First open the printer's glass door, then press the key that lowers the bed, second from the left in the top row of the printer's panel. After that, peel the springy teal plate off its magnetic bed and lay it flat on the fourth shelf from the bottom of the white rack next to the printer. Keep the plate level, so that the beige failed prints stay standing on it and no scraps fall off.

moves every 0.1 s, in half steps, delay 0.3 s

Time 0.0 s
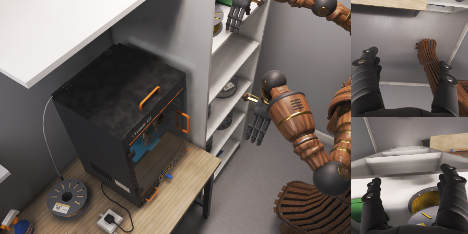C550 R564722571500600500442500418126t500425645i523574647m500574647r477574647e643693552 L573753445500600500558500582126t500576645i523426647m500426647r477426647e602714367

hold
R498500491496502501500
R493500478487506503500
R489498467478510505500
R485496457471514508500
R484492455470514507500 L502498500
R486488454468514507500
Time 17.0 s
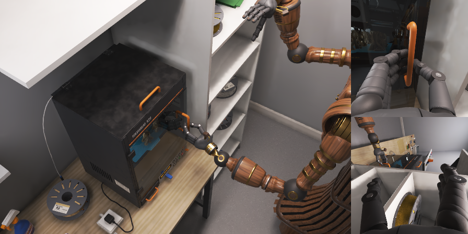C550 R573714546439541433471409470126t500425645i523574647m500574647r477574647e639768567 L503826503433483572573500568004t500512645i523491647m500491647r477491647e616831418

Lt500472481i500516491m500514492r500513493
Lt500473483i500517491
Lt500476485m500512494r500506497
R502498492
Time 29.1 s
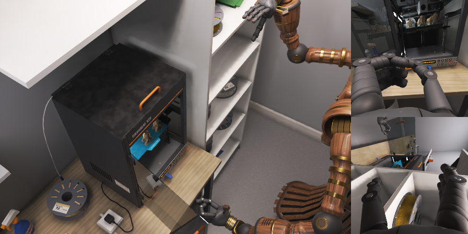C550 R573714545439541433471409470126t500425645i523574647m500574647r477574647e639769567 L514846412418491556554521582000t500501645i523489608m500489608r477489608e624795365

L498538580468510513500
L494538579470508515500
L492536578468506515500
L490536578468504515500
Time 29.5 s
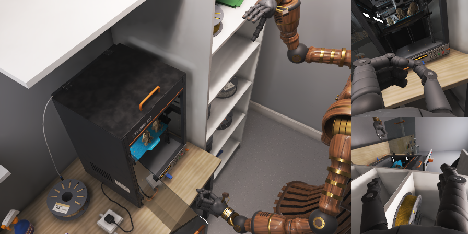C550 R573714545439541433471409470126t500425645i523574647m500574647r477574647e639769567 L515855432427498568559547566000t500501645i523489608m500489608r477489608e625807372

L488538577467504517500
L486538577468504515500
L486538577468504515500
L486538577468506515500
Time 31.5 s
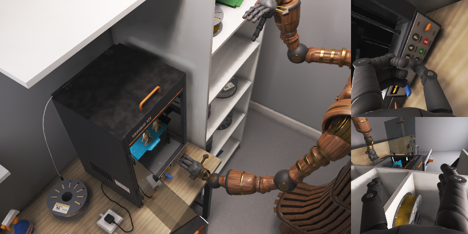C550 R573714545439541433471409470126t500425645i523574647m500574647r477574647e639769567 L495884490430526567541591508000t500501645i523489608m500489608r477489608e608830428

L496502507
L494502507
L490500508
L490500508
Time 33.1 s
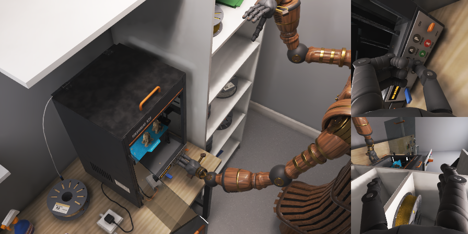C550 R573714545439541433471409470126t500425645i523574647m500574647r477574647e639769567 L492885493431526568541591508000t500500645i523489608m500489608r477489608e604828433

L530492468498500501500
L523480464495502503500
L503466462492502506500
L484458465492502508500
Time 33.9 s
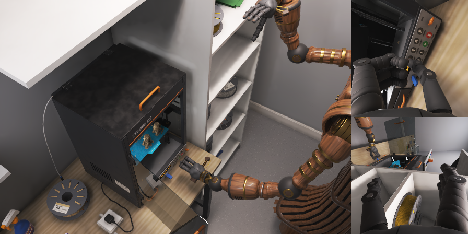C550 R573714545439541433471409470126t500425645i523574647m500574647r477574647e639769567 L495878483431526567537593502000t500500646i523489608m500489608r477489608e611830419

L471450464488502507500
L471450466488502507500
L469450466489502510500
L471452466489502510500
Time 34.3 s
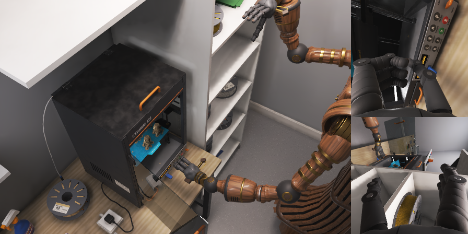C550 R573714545439541433471409470126t500425645i523574647m500574647r477574647e639769567 L488868475430527566531595493000t500500646i523489608m500489608r477489608e607826413

L474458471490502508500
L479466476492502506500
L489480487
hold
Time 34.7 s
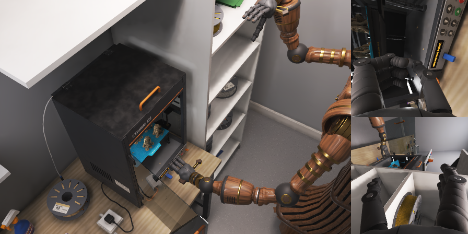C550 R573714545439541433471409470126t500425645i523574647m500574647r477574647e639769567 L482857468430529565524596484000t500500646i523489608m500489608r477489608e603820407

hold
hold
hold
hold
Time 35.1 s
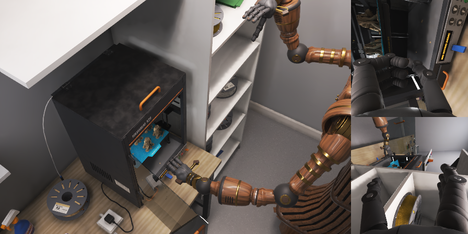C550 R573714545439541433471409470126t500425645i523574647m500574647r477574647e639769567 L479852464429529565521596481000t500500646i523489608m500489608r477489608e601818405

L502502500
hold
hold
hold
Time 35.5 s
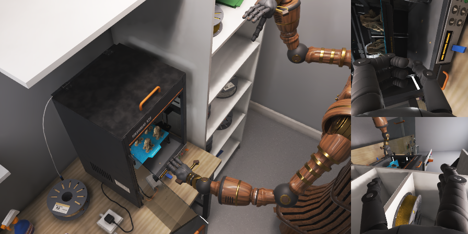C550 R573714545439541433471409470126t500425645i523574647m500574647r477574647e639769567 L479853464429529565521596481000t500500646i523489608m500489608r477489608e601818405

hold
hold
hold
L500498500
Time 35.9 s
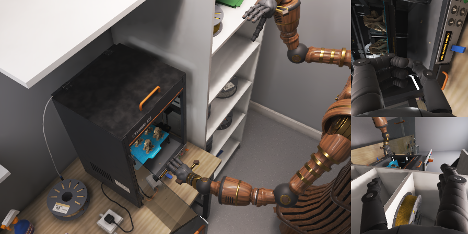C550 R573714545439541433471409470126t500425645i523574647m500574647r477574647e639769567 L479853465429529565521596481000t500500646i523489608m500489608r477489608e601818405

hold
hold
hold
hold
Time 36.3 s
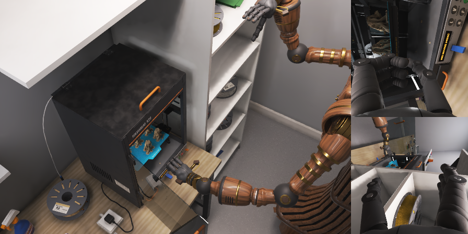C550 R573714545439541433471409470126t500425645i523574647m500574647r477574647e639769567 L479853465429529565521596481000t500500646i523489608m500489608r477489608e601818405

hold
hold
hold
hold
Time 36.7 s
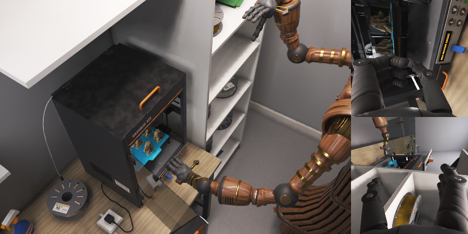C550 R573714545439541433471409470126t500425645i523574647m500574647r477574647e639769567 L479853465429529565521596481000t500500646i523489608m500489608r477489608e601818405

hold
hold
hold
hold
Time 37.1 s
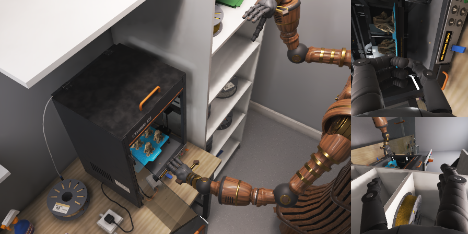C550 R573714545439541433471409470126t500425645i523574647m500574647r477574647e639769567 L479853465429529565521596481000t500500646i523489608m500489608r477489608e601818405

hold
hold
hold
hold
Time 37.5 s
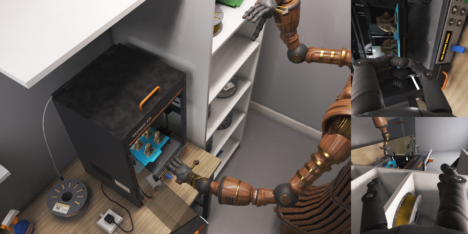C550 R573714545439541433471409470126t500425645i523574647m500574647r477574647e639769567 L479853465429529565521596481000t500500646i523489608m500489608r477489608e601818405

hold
hold
hold
hold
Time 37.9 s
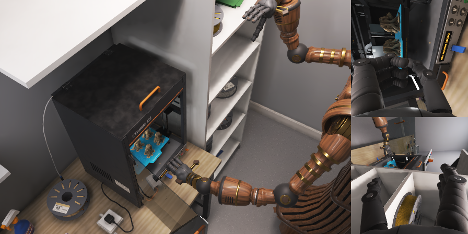C550 R573714545439541433471409470126t500425645i523574647m500574647r477574647e639769567 L479853465429529565521596481000t500500646i523489608m500489608r477489608e601818405

hold
hold
hold
hold
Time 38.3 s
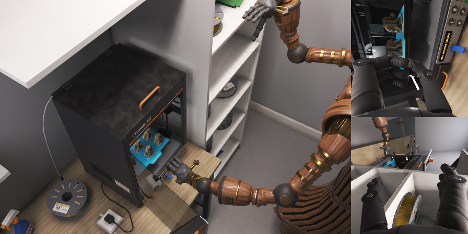C550 R573714545439541433471409470126t500425645i523574647m500574647r477574647e639769567 L479853465429529565521596481000t500500646i523489608m500489608r477489608e601818405

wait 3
L488506507
L476512515498500500500
L468516523
L465520527
L470514524
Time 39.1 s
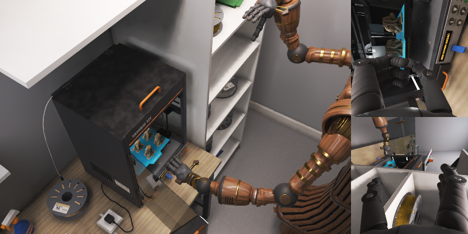C550 R573714545439541433471409470126t500425645i523574647m500574647r477574647e639769567 L478853465429529565521596481000t500500646i523489608m500489608r477489608e600818407

L475504517
L474502512
L476502513
L481496510498500500500
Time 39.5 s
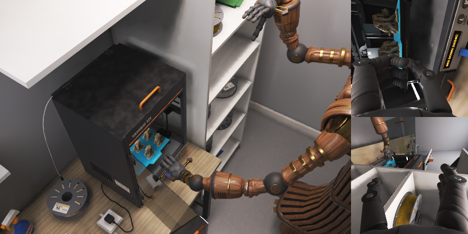C550 R573715546438541433471409471126t500425645i523574647m500574647r477574647e639769567 L470857471430529565522596480000t500500646i523489608m500489608r477489608e593817419

L487492509
L494488507499500498500
L500486502499500498500
L500484498499500498500
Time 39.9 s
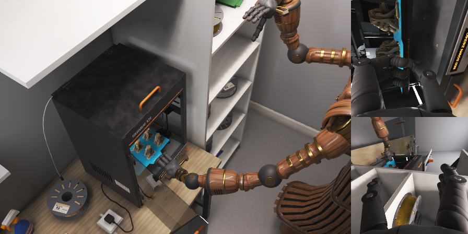C550 R573714545439541433471409470126t500425645i523574647m500574647r477574647e639769567 L466857473429530564521596480000t500500646i523489608m500489608r477489608e588813426

L500482498499500498500t500499499
L500480498t500497498
L500478500496500499500
R506498501 L500476502495500495500t500493496
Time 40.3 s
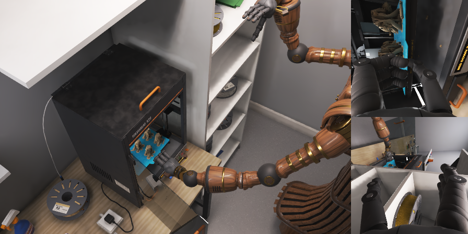C550 R573714546439541433471409470126t500425645i523574647m500574647r477574647e639768567 L465855474430532564523595478000t500502647i523489608m500489608r477489608e587813426

L500472502494500492500
L500478502494500492500t500491496
L495486505493500494500t500492496
L485490511t500492496
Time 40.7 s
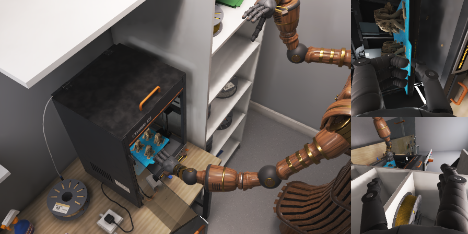C550 R572714546439541433471409470126t500425645i523574647m500574647r477574647e639769567 L464852475431535563526594476000t500506647i523489608m500489608r477489608e587813424

L478494515499500498500
L475498517
R502498499 L477498517
R502500500 L483498519503500503500t500497499
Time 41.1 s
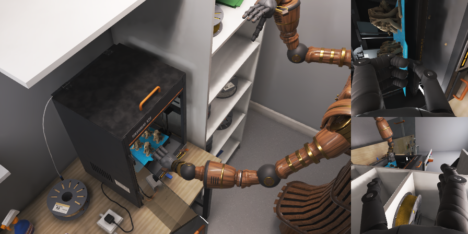C550 R572714545439541432471409470126t500425645i523574647m500574647r477574647e639769567 L463849475433541561530591472000t500500644i523489608m500489608r477489608e586811425

L491498512505500505500
L497496503508500510500t500498500
L502496499511500513500
R502498500 L508498494513500513500
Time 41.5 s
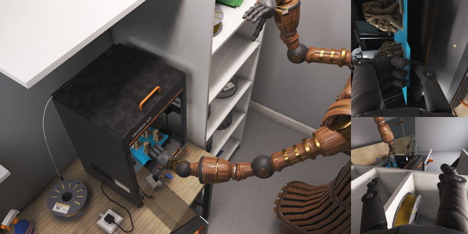C550 R573714545439541433471409470126t500425645i523574647m500574647r477574647e639769567 L458849479433540562530591473000t500498643i523489608m500489608r477489608e580805433

L513498491511500513500t500497499
L518500486507500512500i500501499
L523500481508500510500m500501500
R501498496 L525498479508500508500i500502499r500500499
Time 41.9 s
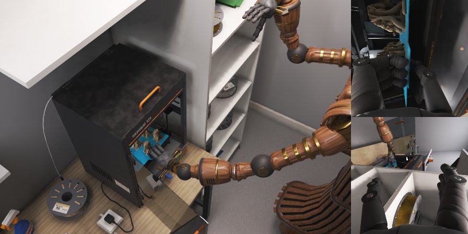C550 R573714545439541433471409470126t500425645i523574647m500574647r477574647e639769567 L458849479430530565522595480000t500500645i523488609m500489608r477489608e580806433

L525494481508500508500t500495497
L522494487508500508500i500502499
R506498499 L521494489506500508500t500493496
L514494493504500507500t500492496i500502498
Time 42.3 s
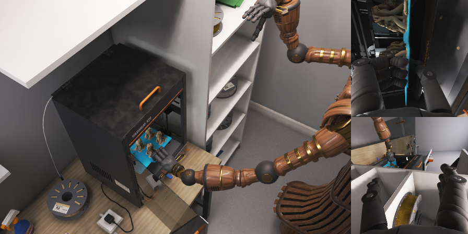C550 R572714546439541433471409470126t500425645i523574647m500574647r477574647e638769567 L462849476428521566515598485000t500502646i523488609m500488608r477489609e586811427

L505496495t500491495
R498500500 Lt500490495
L498498500500500500500t500489494i500503498
Lt500488494i500503498m500502499
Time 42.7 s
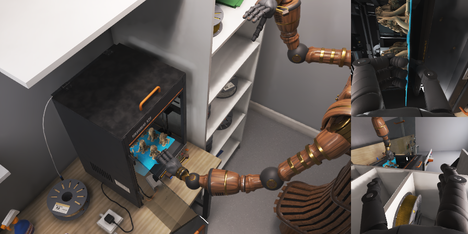C550 R573714545439541433471409470126t500425645i523574647m500574647r477574647e639769567 L466848474427515567511599490000t500504647i523488609m500488609r477489608e590815423

hold
Lt500487493i500503498r500500501
hold
R504498501 L506496499t500486492
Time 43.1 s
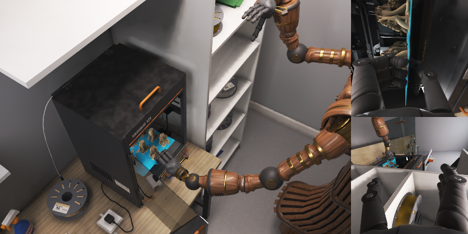C550 R572715545439541433471409470126t500425645i523574647m500574647r477574647e639769567 L465849474427515567511599490000t500504647i523488609m500488609r477489608e589814423

L516496492t500485492m500502499
L526494484
L534492477t500485492
R505496497 L537494476t500484491i500503497
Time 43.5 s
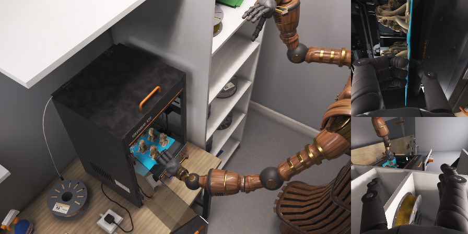C550 R572714546439541433471409470126t500425645i523574647m500574647r477574647e639769567 L466849474427515567512599490000t500503646i523488609m500488608r477488609e590815423

R502500500 L536496478r500501499
R501500502 L535496482t500483491
L534496479501502502500t500482490
L534496477
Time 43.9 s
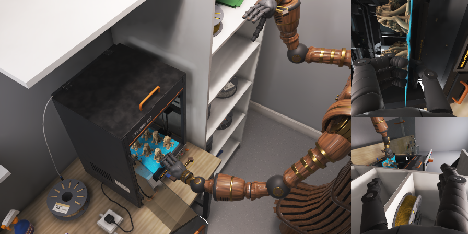C550 R573714545439541433471409470126t500425645i523574647m500574647r477574647e639769567 L472848468427516567512599489000t500503646i523488608m500488608r477488609e596818414

L535494475t500482490
L535494473501502502500t500481489i500504498
L534494471
L533496473501504504500t500480489
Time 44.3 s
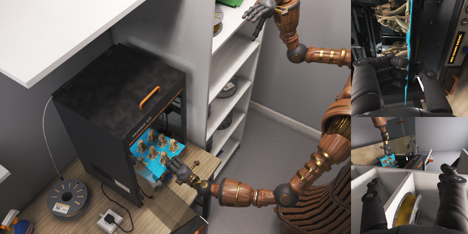C550 R572714546439541433471409471126t500425645i523574647m500574647r477574647e639769567 L479849464428516567512599489000t500503646i523488608m500488608r477488609e602819404

L536496470t500480488
L541496465503504503500t500479488m500503499
L552494455503506503500r500502499
L556494447503510503500t500479487
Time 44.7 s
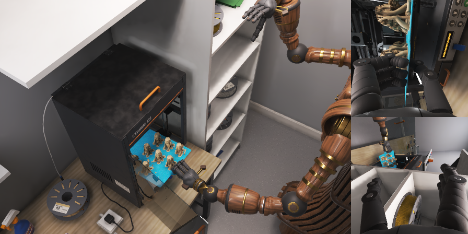C550 R572714545439541433471409470126t500425645i523574647m500574647r477574647e638769567 L486849457429516568511599489000t500503646i523489608m500488608r477488609e607816394

R502498500 L557496444503512503500t500478487i500504497
R500500502 L557498442503512503500
L562498445503514503500t500478486r500502498
L569496453503518503500t500478486
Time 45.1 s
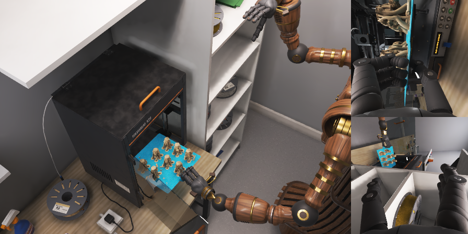C550 R573714545439541433471409470126t500425645i523574647m500574647r477574647e639769567 L497848448432516571511599488000t500502646i523489608m500488608r477488609e613809381

R504498499 L576494465503520503500t500477486
L579494478503524503500
R504498501 L581494495503526503500t500477486
L583496507503528503500r500503499
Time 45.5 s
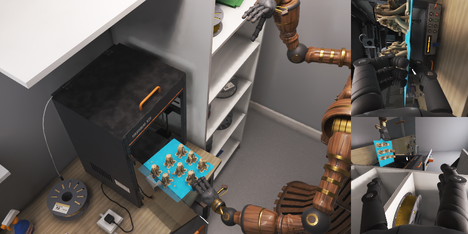C550 R572715545439541432471409470126t500425645i523574647m500574647r477574647e639769567 L511849436440517578510599487000t500502646i523489608m500488608r477488608e616794368

L582496518504528501500t500478486
L580494525506528501500t500479486i500503498
L578494535505528503500
L577494541504526501500i500503499m500502500
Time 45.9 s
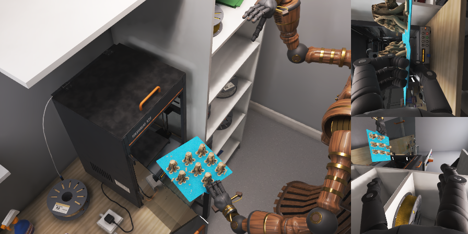C550 R573714545439541433471409470126t500425645i523574647m500574647r477574647e639769567 L529849434455517588507599485000t500500645i523489608m500489608r477488608e615781362

L574494544502524500500
L571496548504524501500m500502501
L568496549504524501500
L565494548504522501500
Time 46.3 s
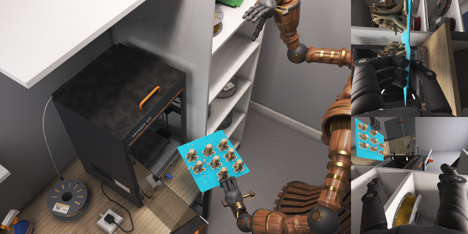C550 R573714545439541433471409470126t500425645i523574647m500574647r477574647e639769567 L546849442474516595504599485000t500500645i523489607m500489607r477489608e614776361

L557494544502520500500r500502499
L549496536504518501500
L537496527504514501500i500503499m500502501
L526496519504508501500t500480486
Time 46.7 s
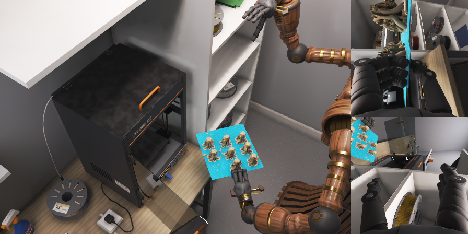C550 R573714546439541433471409470126t500425645i523574647m500574647r477574647e639769567 L561848453490516598502599484000t500500645i523489608m500489608r477489608e615777361

Li500502500
hold
hold
Lr500502500
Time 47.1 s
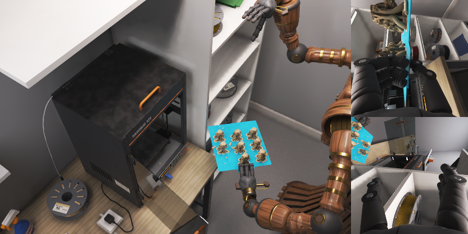C550 R572714545439541432471409470126t500425645i523574647m500574647r477574647e639769567 L570848459500516599500599484000t500500645i523489608m500489608r477489608e618781361

Lm500502502
R501496502 L501492502
R504484501e500486502 L501482502e504494501
R504468499e500470500 L502468500e504478501
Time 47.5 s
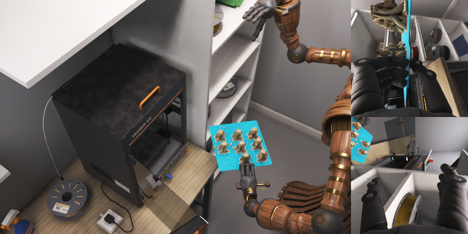C550 R573714545439541432471409470126t500425645i523574647m500574647r477574647e639769567 L570848459500516599500599484000t500500645i523489608m500489608r477489608e619782361

R502456499e500458500 L503454497t500479485m500501501e494454499
R502454499e500454500 L503448497e488444499
R502458500e500458500 L502454499e498456500
R502462500e500462500 L502458499e506468499
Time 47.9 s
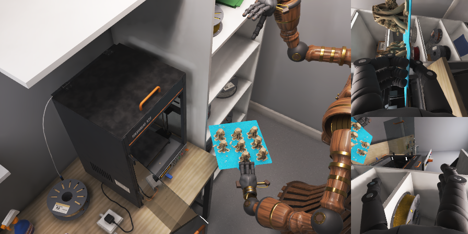C550 R573711546439541433471409470126t500425645i523574647m500574647r477574647e639765567 L570845460501516599500599484000t500501646i523489608m500489609r477489608e618778361

R502462500e500462500 L502458499r500501499e508470500
R502460499e500462498 L502458499i500502500e508472500
R502462499e500464498 L502460499m500502500e510474500
R502462500e500462500 L502458499m500502500e508472500
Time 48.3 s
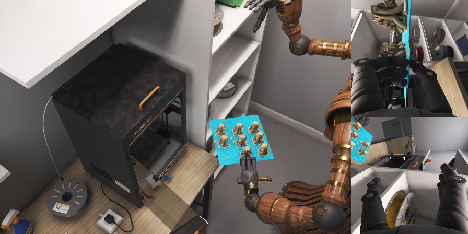C550 R573701546439541433471409470126t500425645i523574647m500574647r477574647e639756568 L570835459500516599500599484000t500500645i523489608m500489609r477489608e615766361

R502460500e500462500 L502456500t500479485r500502500e506468499
R502460500e500460500 L502456500e506468499
R502466499e500466498 L502464499i500502501e516484500
R504478499e501480496 L502476499e526504502
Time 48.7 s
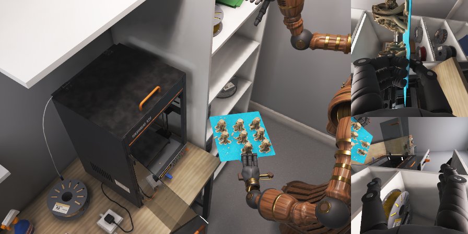C550 R573693545439541433471409470126t500425645i523574647m500574647r477574647e639747568 L570827459500516599500599484000t500500645i523488608m500488609r477488608e616758361

hold
R502498499 L502496499
R496500499 Lt500479486m500502499
hold
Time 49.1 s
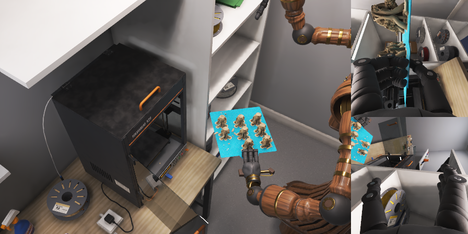C550 R573686546439541433471409471126t500425645i523574647m500574647r477574647e639740567 L570820459501516599500599484000t500500645i523489608m500488609r477488608e618753361

hold
L510490511502502500500
L519484523t500479486
L526478537504502501500r500503500
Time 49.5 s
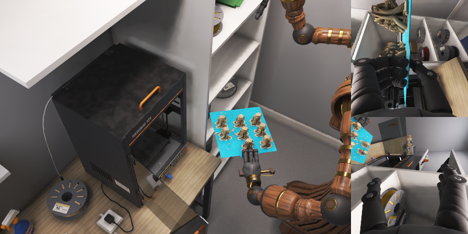C550 R572686546439541433471409470126t500425645i523574647m500574647r477574647e639740567 L570820459500516599500599484000t500500645i523488608m500488609r477488608e618753361

L530476548504502501500
L531472559i500503501
L533470568504502499500
L532470571t500478486
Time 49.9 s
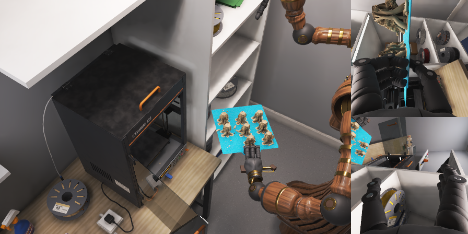C550 R573686545439541433471409470126t500425645i523574647m500574647r477574647e639740567 L573818464501516599500599484000t500500645i523488608m500488609r477488608e617752361

L529472569504498501500m500503498
L522474563502496500500t500479487
L513480559502496500500
L506484553504494501500
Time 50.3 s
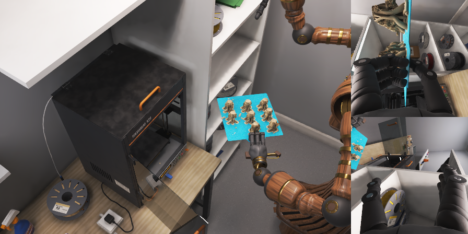C550 R572686546439541433471409470126t500425645i523574647m500574647r477574647e639740567 L580813479503516599500599484000t500500645i523489608m500489609r477489608e622759362

L504486550504494501500
L503488548502494500500
L499488547502492499500
L497488549504490499500
